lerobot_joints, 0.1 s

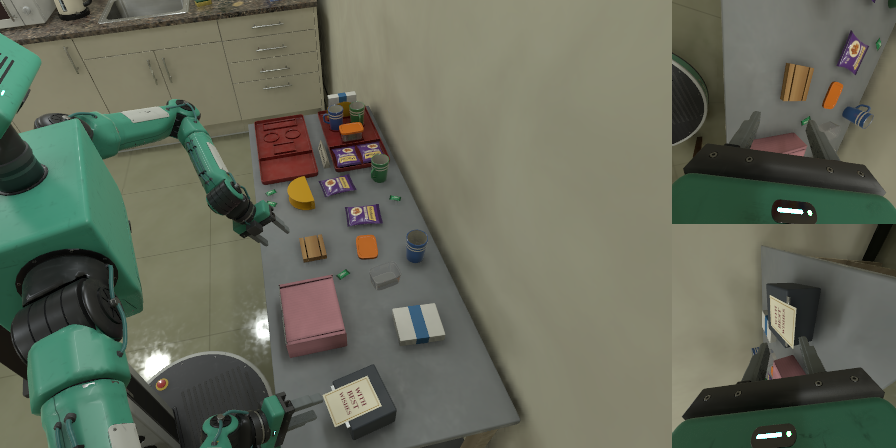R joints 10 82 -81 131 -55 -60 22, 364 -370 109, 90 4 -44, -43 -17 -89, 44. L joints 58 43 -93 129 27 -80 -13, 461 117 140, 48 -10 -87, 84 -23 49, 68. Torso joints 761. Base. Camera 308 -707 1045, 27 63 -73, 90 -44 -5
{"right_j1.pos": 10.1, "right_j2.pos": 81.6, "right_j3.pos": -81.2, "right_j4.pos": 130.6, "right_j5.pos": -55.0, "right_j6.pos": -59.9, "right_j7.pos": 22.1, "right_grip.pos": 40, "left_j1.pos": 58.2, "left_j2.pos": 42.5, "left_j3.pos": -92.9, "left_j4.pos": 129.1, "left_j5.pos": 27.4, "left_j6.pos": -80.3, "left_j7.pos": -13.1, "left_grip.pos": 62, "t1.pos": 761.0, "forward.pos": 0.0, "left.pos": 0.0, "turn_left.pos": 0.0}

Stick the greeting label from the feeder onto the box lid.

{"right_j1.pos": 7.6, "right_j2.pos": 79.0, "right_j3.pos": -81.5, "right_j4.pos": 129.2, "right_j5.pos": -58.1, "right_j6.pos": -66.6, "right_j7.pos": 29.8, "right_grip.pos": 40, "left_j1.pos": 58.2, "left_j2.pos": 42.5, "left_j3.pos": -92.9, "left_j4.pos": 129.1, "left_j5.pos": 27.4, "left_j6.pos": -80.3, "left_j7.pos": -13.1, "left_grip.pos": 62, "t1.pos": 761.0, "forward.pos": 0.0, "left.pos": 0.2, "turn_left.pos": 0.0}
